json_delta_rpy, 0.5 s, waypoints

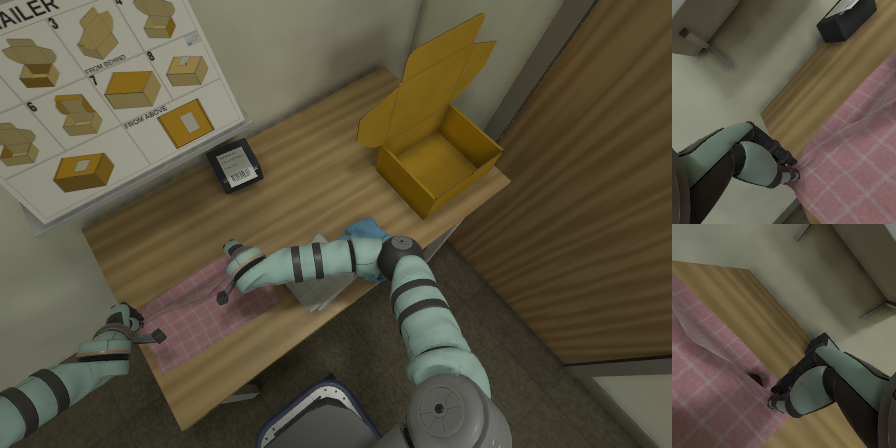R 542 -132 75, 1 0 -100, 100 -4 1, 0, tips 11 28 105, 16 40 104, 3 40 105. L 555 124 77, 2 -1 -100, -100 4 -2, 0, tips 13 -32 105, 18 -43 106, 3 -42 106. Base. Camera 196 -133 897, 32 -28 -91, -60 -80 3

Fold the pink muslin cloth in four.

{"right": {"position": {"x": 4.1, "y": -0.1, "z": 59.9}, "rotation": {"roll": 0.1, "pitch": 0.5, "yaw": 0.9}, "thumb": {"thumb_x": 2.7, "thumb_y": 16.3, "thumb_z": -5.2}, "index": {"index_x": 0.8, "index_y": -8.3, "index_z": -3.8}, "middle": {"middle_x": 0.8, "middle_y": -4.2, "middle_z": -2.2}}, "left": {"position": {"x": -1.7, "y": 0.2, "z": 59.8}, "rotation": {"roll": 0.0, "pitch": 0.9, "yaw": 0.9}, "thumb": {"thumb_x": 1.5, "thumb_y": -17.1, "thumb_z": -6.1}, "index": {"index_x": -1.6, "index_y": 11.9, "index_z": -5.4}, "middle": {"middle_x": 0.7, "middle_y": 5.8, "middle_z": -2.9}}, "base": {"forward": 0.0, "left": 0.1, "turn_left": 0.0}}
